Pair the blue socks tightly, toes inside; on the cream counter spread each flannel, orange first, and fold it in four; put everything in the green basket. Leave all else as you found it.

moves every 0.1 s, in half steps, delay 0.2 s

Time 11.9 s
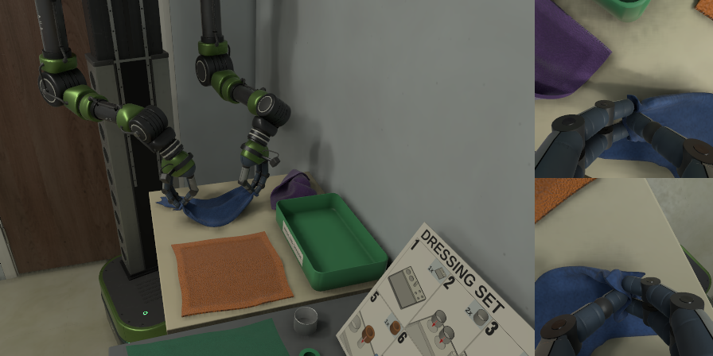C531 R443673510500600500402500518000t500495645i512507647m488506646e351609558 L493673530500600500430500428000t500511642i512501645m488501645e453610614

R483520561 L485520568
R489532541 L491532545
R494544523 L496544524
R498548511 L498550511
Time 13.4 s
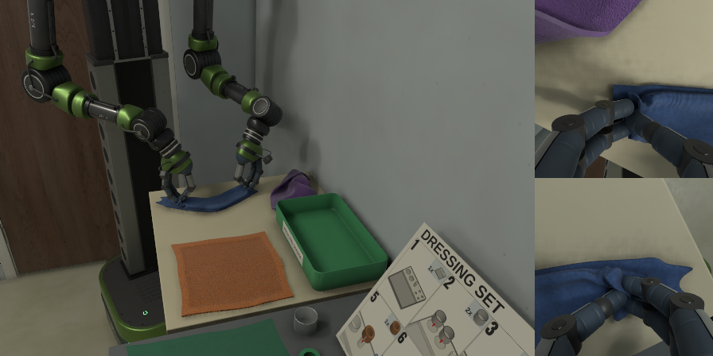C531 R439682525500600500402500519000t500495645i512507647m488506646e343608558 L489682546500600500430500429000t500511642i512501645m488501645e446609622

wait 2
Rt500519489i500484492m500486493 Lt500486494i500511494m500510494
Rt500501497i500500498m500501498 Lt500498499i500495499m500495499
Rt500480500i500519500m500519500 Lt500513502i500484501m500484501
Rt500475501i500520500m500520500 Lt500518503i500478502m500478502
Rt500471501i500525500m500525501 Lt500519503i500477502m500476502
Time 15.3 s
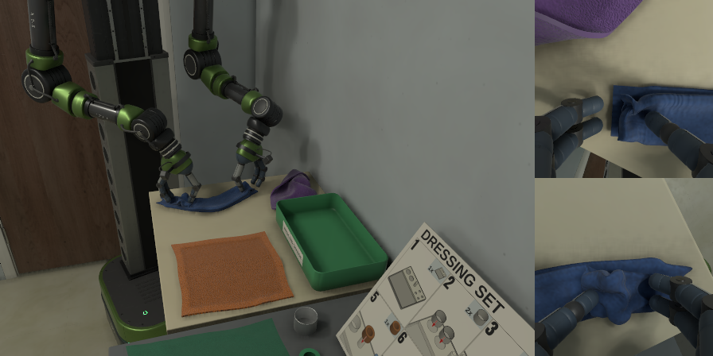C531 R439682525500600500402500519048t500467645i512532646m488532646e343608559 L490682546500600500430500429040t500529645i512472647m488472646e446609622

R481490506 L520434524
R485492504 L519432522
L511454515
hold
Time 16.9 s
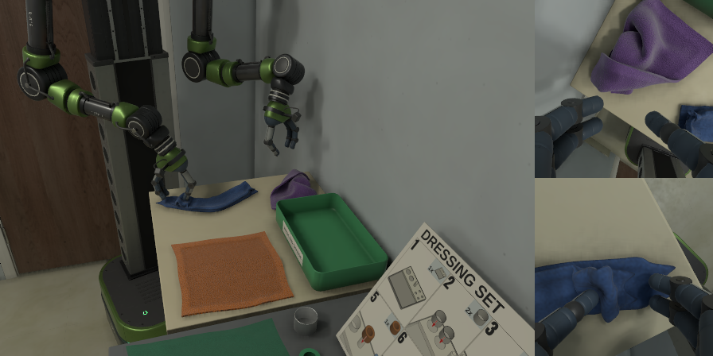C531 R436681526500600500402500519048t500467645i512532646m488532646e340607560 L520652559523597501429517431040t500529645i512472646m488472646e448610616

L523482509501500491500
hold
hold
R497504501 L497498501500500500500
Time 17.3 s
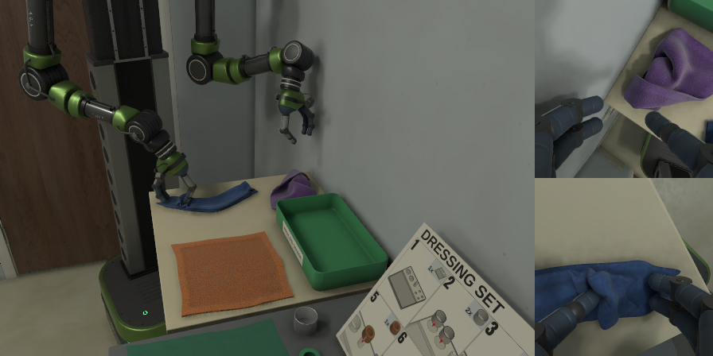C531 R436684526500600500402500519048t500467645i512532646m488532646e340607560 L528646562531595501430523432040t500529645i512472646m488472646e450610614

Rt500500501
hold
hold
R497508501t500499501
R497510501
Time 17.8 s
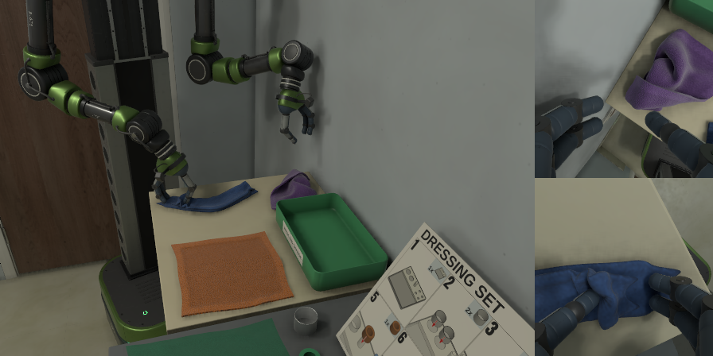C531 R436684526501600500402501519047t500468646i512532646m488532646e340607560 L528646562531595501430523432040t500529645i512472646m488472646e450610614

R496512502
hold
Rt500497500
hold
Ri500499500
Rt500503501i500496501m500496501
Rt500504501
Ri500495500m500495500
Rt500505500i500495500m500495500
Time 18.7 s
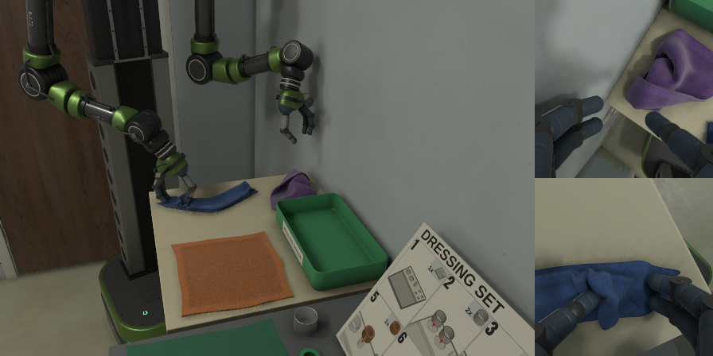C531 R436684526501600500402501519045t500468645i512531647m488531647e340607560 L528646562531595501430523432040t500529645i512472646m488472646e450610614

Rt500505500i500494500m500495500
Rt500501500m500495500
Rt500499500i500495500m500495500
Ri500495500m500495500
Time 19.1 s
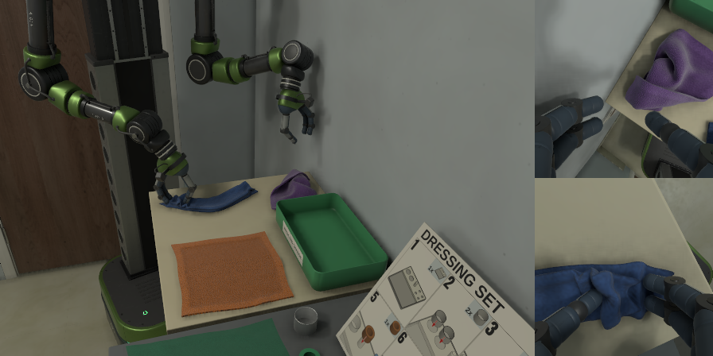C531 R436684526501600500402501519037t500471645i512525647m488525647e340607560 L528646562531595501430523432040t500529645i512472646m488472646e450610614

R494510501i500495500m500495500
Ri500495500m500495500
Ri500495500m500496500
Ri500495500m500496500
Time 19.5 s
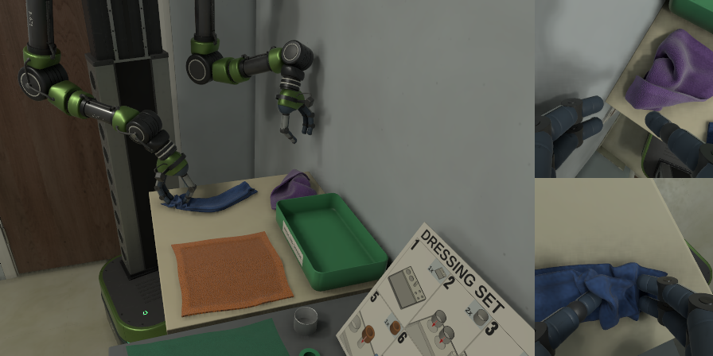C531 R436684526501600500402501519032t500470645i512519646m488519646e341607560 L528646562531595501430523432040t500529645i512472646m488472646e450610614

Ri500495500m500496500
Ri500496500m500496500
Ri500496500m500496500
Ri500496500m500496500
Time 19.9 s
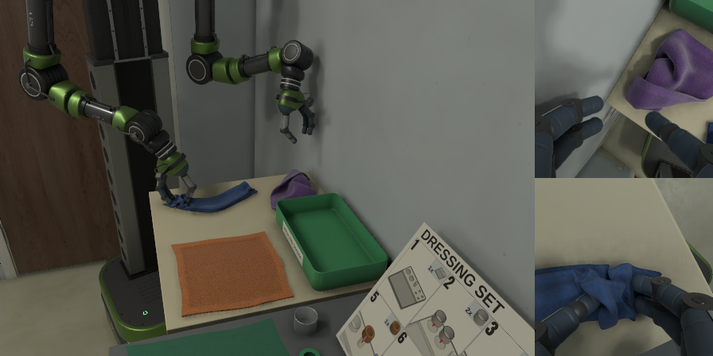C531 R436684526501600500402501519027t500470645i512514646m488515646e341607560 L528646562531595501430523432040t500529645i512472646m488472646e450610614

Ri500496500m500496500
Ri500496500m500496500
Ri500496500m500496500
Ri500496500m500496500
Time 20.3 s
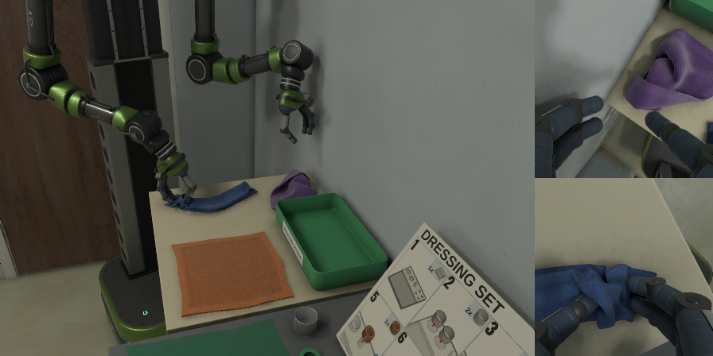C531 R436684526501600500402501519023t500470645i512510646m488510646e340607560 L528646562531595501430523432040t500529645i512472646m488472646e450610614

Ri500496500m500496500
Ri500496500m500496500
Ri500496500m500496500
Ri500496500m500496500
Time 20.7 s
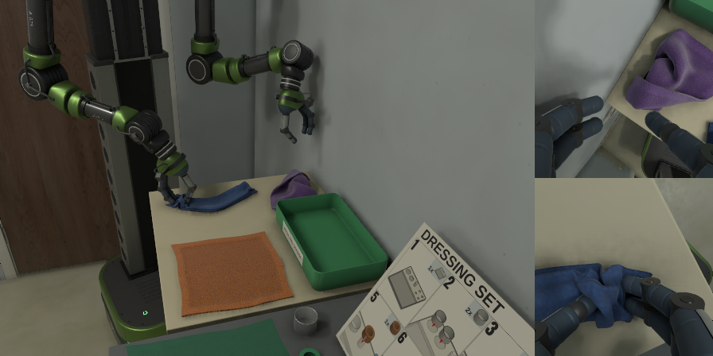C531 R436684526501600500402501519018t500470645i512505646m488506646e340607560 L528646562531595501430523432040t500529645i512472646m488472646e450610614

Ri500496500m500496500
Ri500500499m500501500
Rt500510498i500494497m500494497
Rt500519495i500488494m500488494
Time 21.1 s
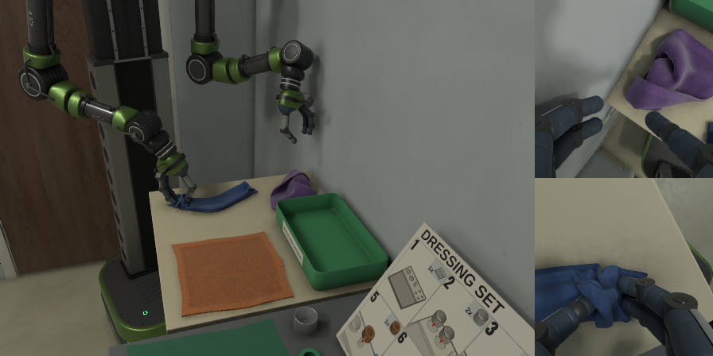C531 R436684526501600500402501519014t500470645i512501646m488502646e340607560 L528646562531595501430523432040t500529645i512472646m488472646e450610614

Rt500525492i500484491m500483491
Ri500486493
Rt500517494i500487493m500487493
hold
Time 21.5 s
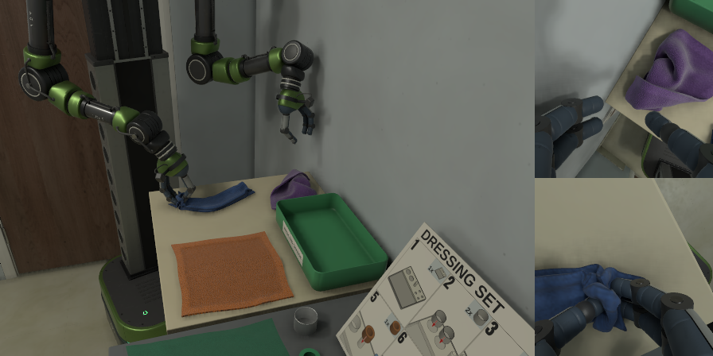C531 R436685526501600500402501519000t500480642i512496644m488496643e341607560 L528646562531595501430523432040t500529645i512472646m488472646e450610614

Ri500487493
hold
Rt500517494
Ri500487493m500487493
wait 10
R508474498499490502500
R522442496497480501500
R536414493497474498500t500518493i500486492m500487493
R541404494497472498500
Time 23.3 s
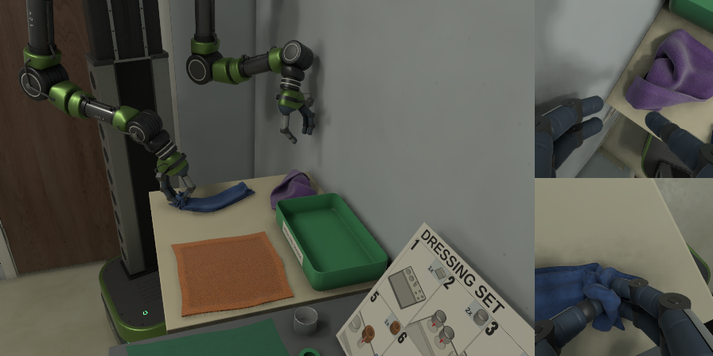C531 R438681526500600499401500515000t500480643i512496644m488496644e341607560 L528646562531595501430523432040t500529645i512472646m488472646e450610614

R541404494497472498500
R541404494497472498500t500518493m500486492
R537404492497470498500
R534404489497468498500
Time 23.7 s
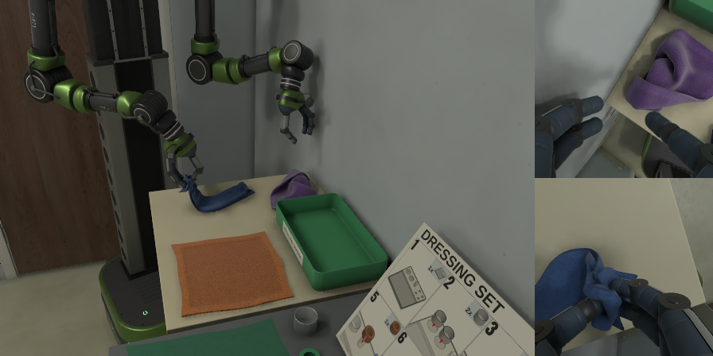C531 R445665524502600497400502498000t500480643i512496644m488496644e346609558 L528646562531595501430523432040t500529645i512472646m488472646e450610614

R527404482494464498500
R518402474494462498500
R508402464493456495500
R497402454493450495500
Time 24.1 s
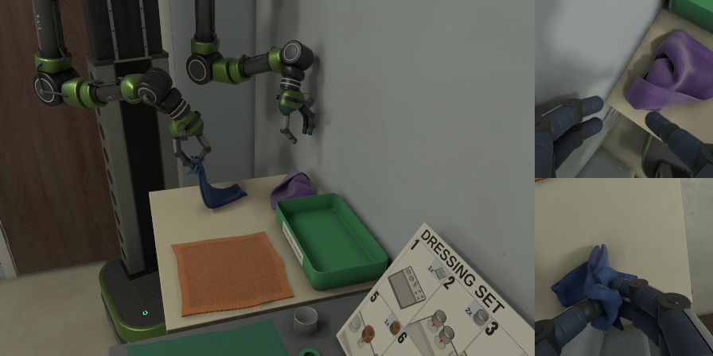C531 R450648521504600495403503477000t500480643i512496644m488496644e354610555 L528646562531595501430523432040t500529645i512472646m488472646e450610614

R488402443493444495500
R479400435492440497500
R474400431491438496500
R473406433491440496500t500518493
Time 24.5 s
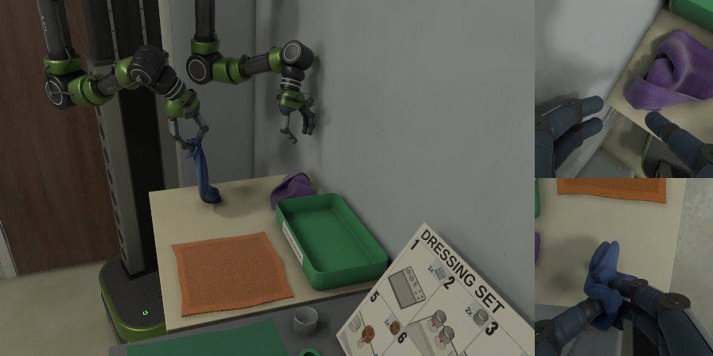C531 R449631512509599493415504448000t500480643i512496644m488496644e363610551 L528646562531595501430523432040t500529645i512472646m488472646e450610614

R480434455494458498500
R489466478497478501500
hold
hold
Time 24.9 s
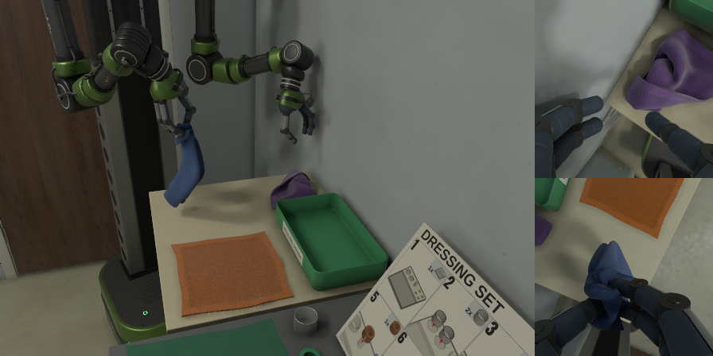C531 R446618503514599492433503426000t500481643i512496644m488496644e372610543 L528646562531595501430523432040t500529645i512472646m488472646e450610614

hold
hold
hold
hold
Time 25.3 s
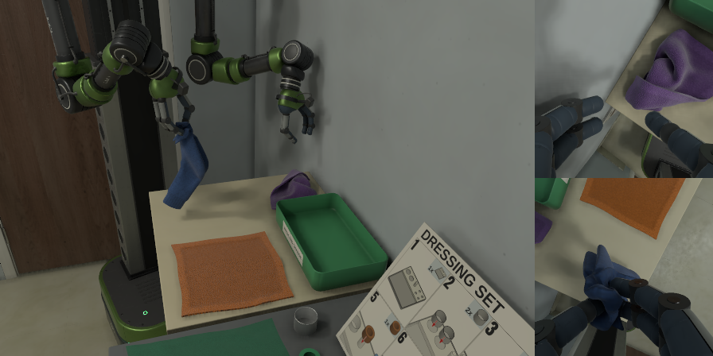C531 R446618503513599492433503426000t500481643i512496644m488496644e372610543 L528646562531595501430523432040t500529645i512472646m488472646e450610614

hold
R497498501
hold
hold
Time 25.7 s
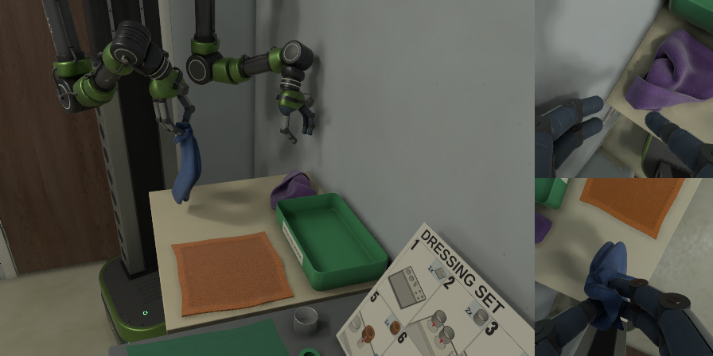C531 R446618503513599492433503426000t500481643i512496644m488496644e372610543 L528646562531595501430523432040t500529645i512472646m488472646e450610614

hold
hold
hold
hold
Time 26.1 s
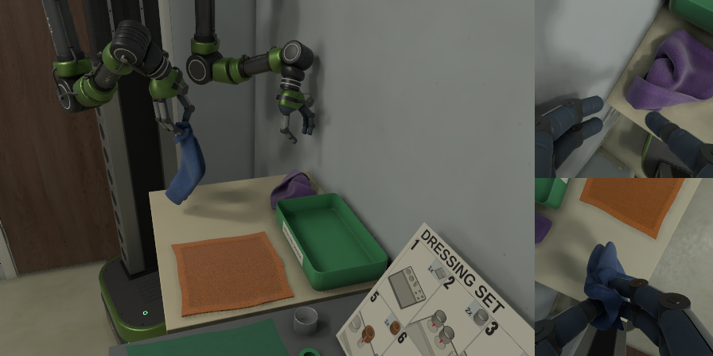C531 R446618503513599492433503426000t500481643i512496644m488496644e372610543 L528646562531595501430523432040t500529645i512472646m488472646e450610614

hold
hold
hold
hold
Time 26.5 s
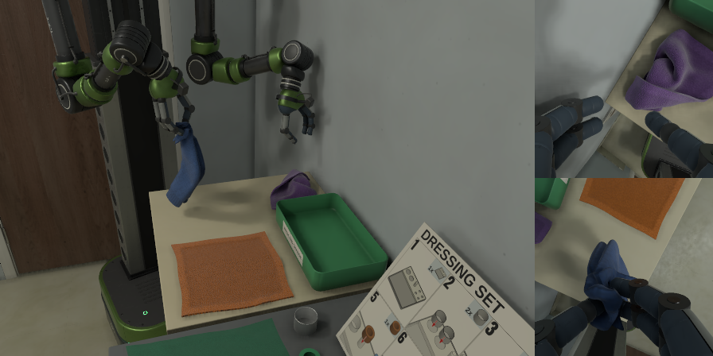C531 R446618503513599492433503426000t500481643i512496644m488496644e373610543 L528646562531595501430523432040t500529645i512472646m488472646e450610614

hold
hold
hold
hold
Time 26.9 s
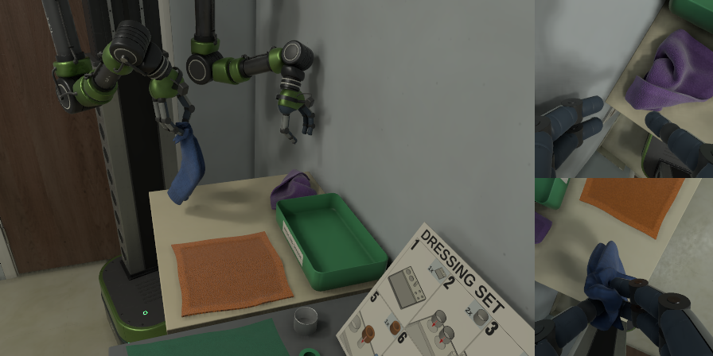C531 R446618503513599492433503426000t500481643i512496644m488496644e372610543 L528646562531595501430523432040t500529645i512472646m488472646e450610614

hold
hold
hold
hold
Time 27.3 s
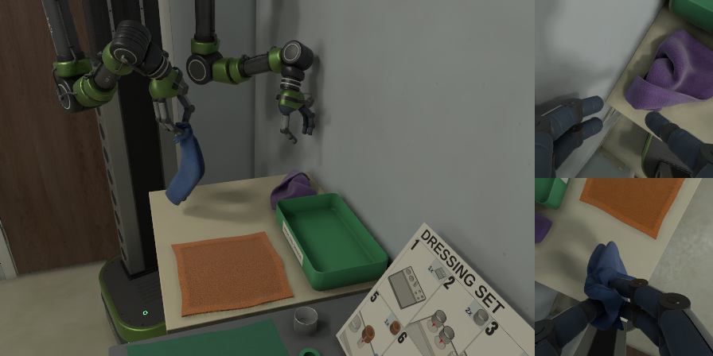C531 R446618503513599492433503426000t500481643i512496644m488496644e372610543 L528646562531595501430523432040t500529645i512472646m488472646e450610614

hold
hold
hold
hold
